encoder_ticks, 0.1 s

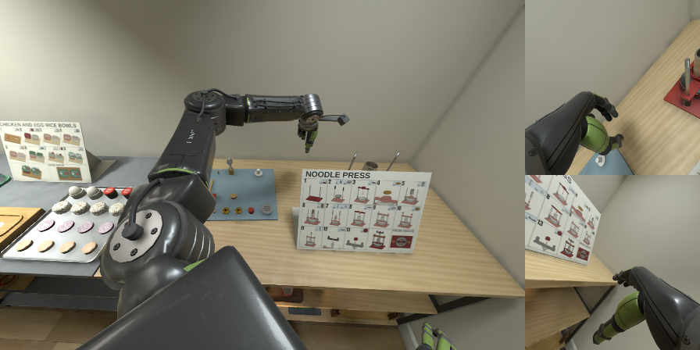R joints 26 47 -90 129 -47 -85 96, 368 -134 71, 58 0 -81, 81 -1 58, 96, tips 15 -12 123, 21 106 124, 4 106 125, -13 107 122, -28 104 102. L joints 103 57 -108 82 64 -65 65, 601 422 246, 0 1 -100, -85 -53 -1, 33, tips 15 -23 124, 24 -70 125, 6 -71 125, -10 -40 66, -21 -39 59. Torso joints 451. Base. Head 51 43. Camera 75 66 646, 46 57 -68, 78 -63 0
2343,2578,1026,3518,1514,1076,3140,96,15,-12,123,21,106,124,4,106,125,-13,107,122,-28,104,102,3224,2695,819,2979,2781,1304,2785,33,15,-23,124,24,-70,125,6,-71,125,-10,-40,66,-21,-39,59,451,0,0,2048,2632,2532

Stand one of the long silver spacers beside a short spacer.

2343,2578,1026,3518,1514,1075,3139,96,15,-12,123,21,106,124,4,106,125,-13,107,122,-28,104,102,3227,2778,819,3034,2760,1281,2802,33,15,-22,125,24,-70,126,6,-71,125,-10,-40,67,-22,-39,59,451,0,0,2048,2630,2531
